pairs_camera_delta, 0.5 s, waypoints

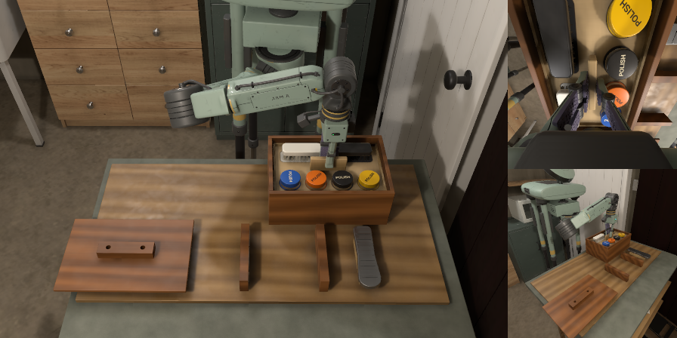R 185 -25 1339, 1 69 72, -1 72 -69, 11. Base. Camera 1097, -1 -69 -72

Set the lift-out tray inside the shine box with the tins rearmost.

position x=+0 y=+20 z=+20 grip=-11
